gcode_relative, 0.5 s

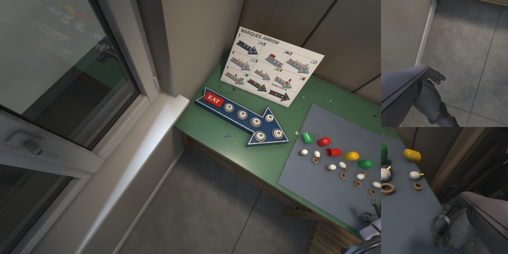R -86 -766 824, 0 0 -100, -31 -95 0, 48, tips 15 15 124, 23 78 125, 5 79 125, -12 41 59, -27 39 53. L -168 256 660, -79 -9 -61, -61 -3 79, 96, tips 15 12 123, 26 -105 124, 5 -106 125, -16 -106 122, -40 -102 103. Base. Camera 214 -15 1733, 35 -10 -93, -27 -96 0

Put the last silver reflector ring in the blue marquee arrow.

T1 G91 G1 X16.1 Y6.4 Z21.8 A0.1 B0.4 C2.0 S32.9
T1 M100 (ring) -0.2 1.2 -1.4
T1 M100 (little) -0.2 0.8 -1.9
